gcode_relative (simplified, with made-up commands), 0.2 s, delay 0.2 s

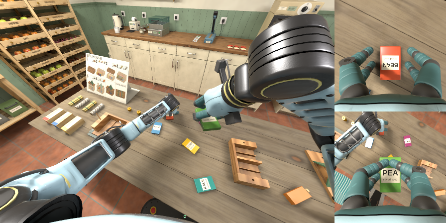R 379 -77 344, 45 12 -88, 26 -97 0, 0, tips 19 -9 128, 19 6 126, -19 32 131, -19 -31 131. L 651 73 30, 52 10 -85, 19 -98 0, 70, tips 19 43 131, 19 -43 131, -19 -43 131, -19 43 131. Base. Camera 133 11 596, 67 10 -74, 14 -99 0

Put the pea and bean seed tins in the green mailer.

T2 G91 G1 X0.3 Y-0.5 Z-0.7 A0.0 B0.0 C0.0 S44.2
T2 M100 (thumb) 0.0 -7.4 0.0
T2 M100 (index) 0.0 6.9 0.0
T2 M100 (middle) 0.0 6.9 0.0
T2 M100 (ring) 0.0 -6.0 0.0
